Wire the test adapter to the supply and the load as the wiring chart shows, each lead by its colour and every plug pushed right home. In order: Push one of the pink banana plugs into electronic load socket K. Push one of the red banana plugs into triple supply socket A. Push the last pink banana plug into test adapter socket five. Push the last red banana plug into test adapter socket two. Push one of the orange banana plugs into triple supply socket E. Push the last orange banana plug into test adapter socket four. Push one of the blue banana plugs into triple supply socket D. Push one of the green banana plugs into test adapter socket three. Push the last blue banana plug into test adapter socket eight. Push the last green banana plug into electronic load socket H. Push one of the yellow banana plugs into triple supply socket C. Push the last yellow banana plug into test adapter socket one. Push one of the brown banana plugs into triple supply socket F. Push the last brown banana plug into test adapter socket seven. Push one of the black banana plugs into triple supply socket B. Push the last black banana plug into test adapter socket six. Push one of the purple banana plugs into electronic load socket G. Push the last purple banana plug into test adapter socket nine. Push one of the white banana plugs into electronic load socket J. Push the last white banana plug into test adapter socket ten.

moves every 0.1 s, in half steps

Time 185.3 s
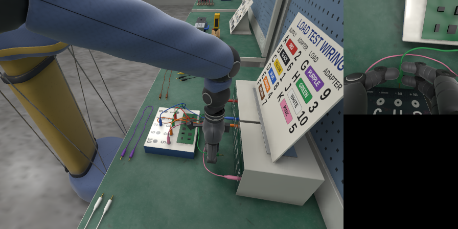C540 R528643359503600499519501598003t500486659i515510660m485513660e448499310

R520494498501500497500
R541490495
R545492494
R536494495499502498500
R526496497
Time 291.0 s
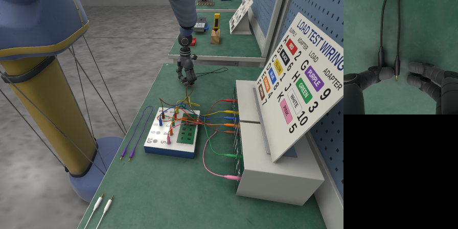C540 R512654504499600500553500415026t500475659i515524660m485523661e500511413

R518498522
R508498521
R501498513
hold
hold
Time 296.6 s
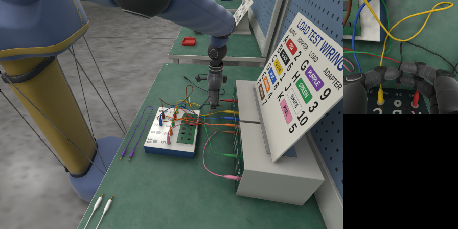C540 R541642431502600497518503598003t500485659i515510660m485510661e484508354

Rm500488493
hold
hold
hold
R499498503500502500500
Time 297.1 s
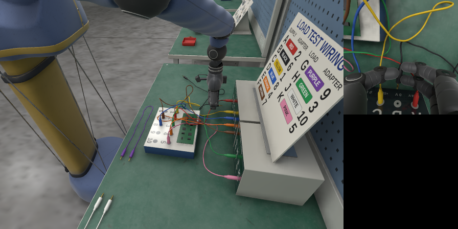C540 R541642431503600497518502598003t500485659i515510660m485510661e484508354

R499496503
R498496504
hold
hold
hold
R524494498499494503500
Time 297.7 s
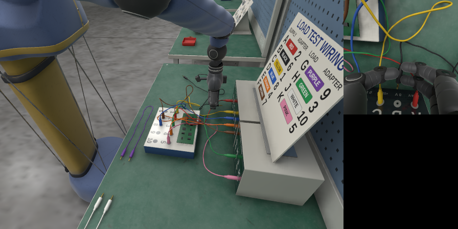C540 R542642431502600497518502598003t500485659i515510660m485510661e484508354

R546494492501490506500
R549494492501490506500
R540498493500492504500
R529498497
R517498497
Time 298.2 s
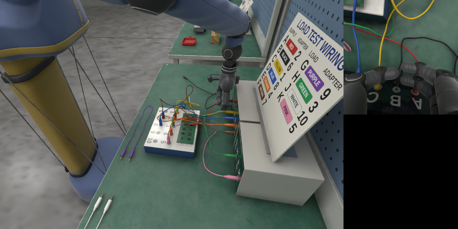C540 R553642429498600498511502599003t500485659i515510660m485510661e487508361

R510500497
hold
hold
R504500500
hold
R497500502
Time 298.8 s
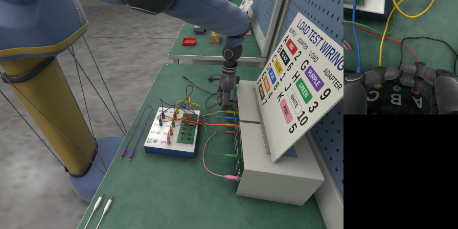C540 R553642429498600499511502599003t500485659i515510660m485510661e487508361

R488500503e502498503
R486500504
hold
hold
hold
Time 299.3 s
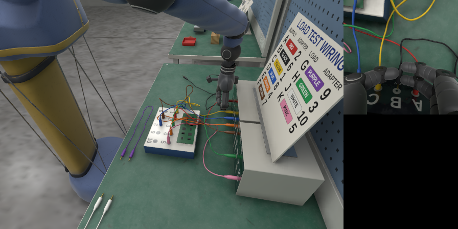C540 R552642429498600498511502599003t500485659i515510660m485510661e487507360

hold
R503498501
R506498499497502499500
R511498498
R512500497
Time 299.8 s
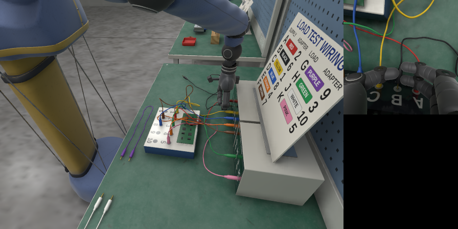C540 R553642429499600497512503599003t500485659i515510660m485510661e488507361

R509502499
hold
hold
hold
R501502502
R505502501
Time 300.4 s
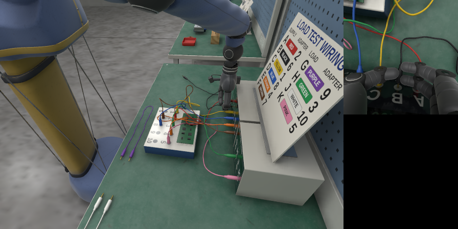C540 R554642428499600498512502599003t500485659i515509660m485510661e488507361

hold
hold
hold
R504502502497500499500
R507500500497500495500
R512500500
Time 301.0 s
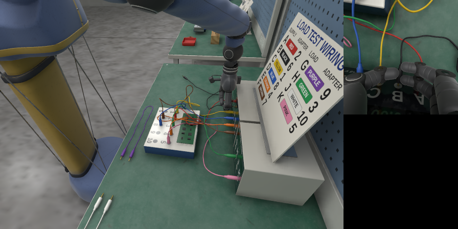C540 R555642428501600498511502599003t500485659i515509660m485510661e487507361

R513500499
R513500499497502499500
R516502500
R518502499
R520502498
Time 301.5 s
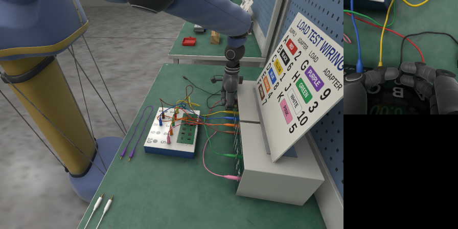C540 R558642428501600498511502599003t500485659i515509660m485510661e488507362

R520502498
R522502499
R498500501498500501500
R497500502497500499500
hold
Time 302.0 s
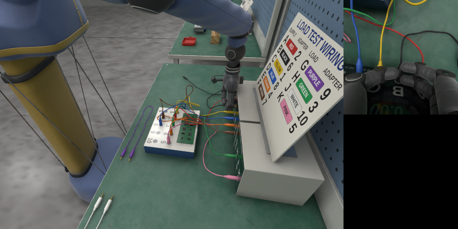C540 R558642428502600498511502599003t500484660i515509660m485510661e488508361

hold
hold
hold
R497496502500500500500
hold
hold
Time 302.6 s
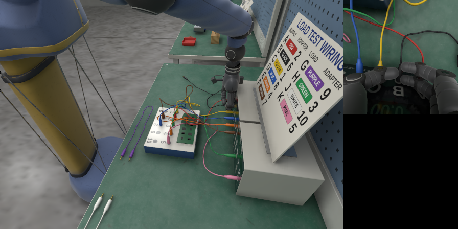C540 R558642428502600499512501599003t500484660i515509660m485510662e487507360

hold
R497496502500500500500
hold
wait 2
Rt500510493i500493496m500490494
Rt500504498i500497499m500496498
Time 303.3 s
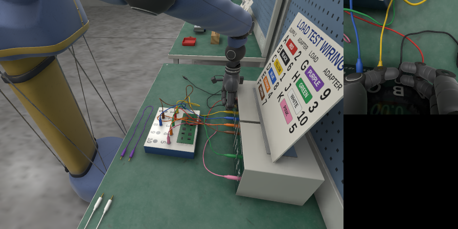C540 R558642428502600499512501599003t500484660i515509660m485510662e487507360

Rt500499500i500501500m500501500
Rt500498500i500502500m500502500
Rt500496500i500504500m500504500
Rt500495500i500505500m500505500
Rt500494499i500507500m500510499
